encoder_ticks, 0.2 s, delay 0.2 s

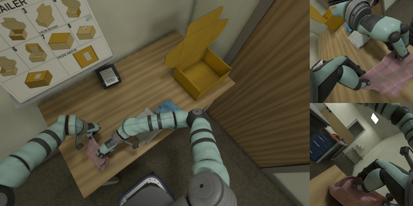R joints 48 50 -61 105 126 -35 -55, 400 -14 113, 1 51 -86, 2 86 51, 1, tips 13 27 105, 18 40 105, 5 40 106. L joints 112 17 -125 69 -47 46 127, 506 -24 120, -4 37 -93, -9 92 37, 1, tips 14 -25 105, 21 -37 104, 4 -40 105. Torso joints 266. Base. Camera 196 -133 897, 32 -28 -91, -60 -80 3
2591,2613,1351,3246,3485,1648,1418,1,13,27,105,18,40,105,5,40,106,3328,2238,623,2831,1516,2567,3497,1,14,-25,105,21,-37,104,4,-40,105,266,0,0,2048

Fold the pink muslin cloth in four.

2584,2620,1357,3244,3494,1636,1411,0,15,44,99,16,30,100,4,33,102,3320,2228,627,2816,1518,2567,3495,0,14,-42,100,16,-30,100,4,-36,103,266,0,0,2048
